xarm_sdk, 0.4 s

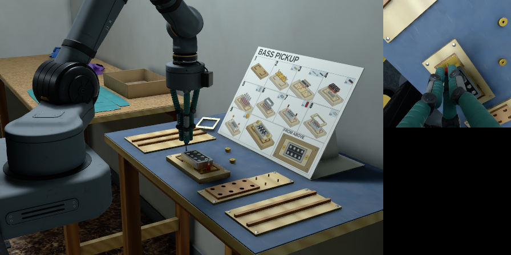R 472 244 71, 0 0 -100, 99 12 0, 8. Base. Camera -104 -839 493, 46 83 -31, 88 -48 -1
arm.set_servo_cartesian([472.1, 244.2, 70.5, 180.0, 0.1, 96.9])
arm.set_gripper_position(54)
base.move(0.0, 0.0, 0.0)

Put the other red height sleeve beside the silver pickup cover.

arm.set_servo_cartesian([471.6, 243.6, 68.6, 179.9, 0.1, 96.9])
arm.set_gripper_position(2)
base.move(0.0, 0.2, 0.0)
